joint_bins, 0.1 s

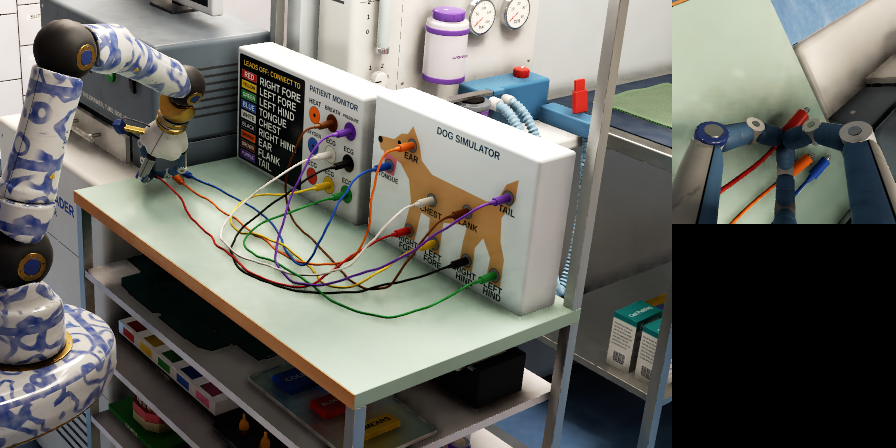R joints -3 13 17 107 30 56 -29, 438 252 26, -3 50 -87, 85 47 24, 2, tips 0 -9 131, 7 4 128, -8 6 132. Torso joints 369. Base. Camera -543 -1580 842, 57 72 -40, 80 -60 5

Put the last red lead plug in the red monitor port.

128 128 128 128 128 128 128 0 128 129 127 128 128 128 129 127 127 128 128 128 128
